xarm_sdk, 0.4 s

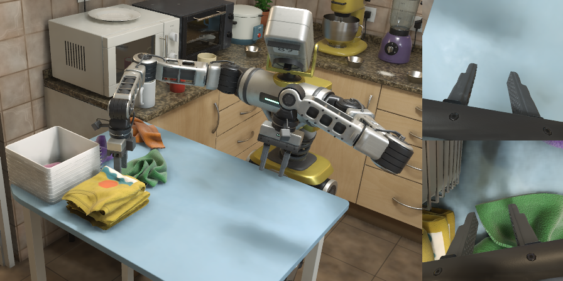R 481 -316 31, -2 -1 -100, -89 -46 2, 44. L 375 162 178, 16 -6 -99, 29 -95 11, 44. Base. Camera 1507 774 906, -72 -52 -46, -61 79 6
right.set_servo_cartesian([481.4, -315.7, 30.8, 178.9, -0.1, -62.7])
right.set_gripper_position(338)
left.set_servo_cartesian([374.9, 161.6, 177.8, 173.9, -7.6, 17.9])
left.set_gripper_position(338)
base.move(0.0, 0.0, 0.0)

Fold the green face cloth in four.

right.set_servo_cartesian([482.4, -316.9, 20.6, 179.2, 0.2, -63.2])
left.set_servo_cartesian([374.8, 161.4, 177.9, 173.9, -7.6, 17.9])
base.move(-0.1, 0.1, 0.0)
